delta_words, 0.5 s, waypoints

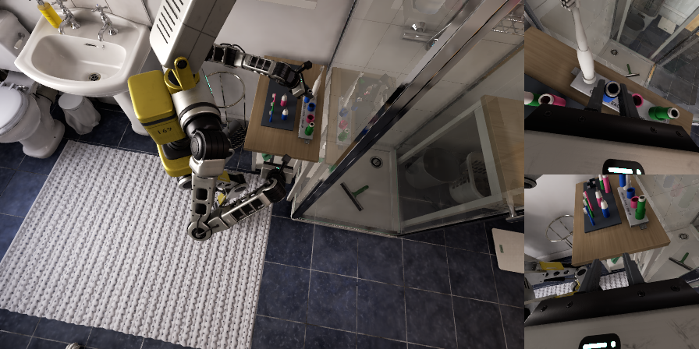R 109 837 393, 16 58 80, 98 0 -19, 39. L 264 859 745, 71 69 11, 15 0 -99, 25. Base. Camera 973, 5 93 37, 100 -5 0

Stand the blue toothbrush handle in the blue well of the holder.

R right 0 L right 32 down 11 near 6 cw 1 close 24 B500500500
